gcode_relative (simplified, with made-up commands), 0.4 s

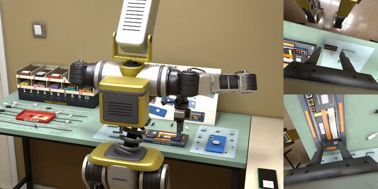R 289 -165 53, 0 0 -100, 100 0 0, 50. L 238 72 51, 0 0 -100, 4 100 0, 60. Base. Camera -1453 -405 871, 91 22 -34, 24 -97 1

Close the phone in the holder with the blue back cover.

T1 G91 G1 X0.4 Y-70.3 Z8.4 A0.0 B-0.1 C21.0 S50.2
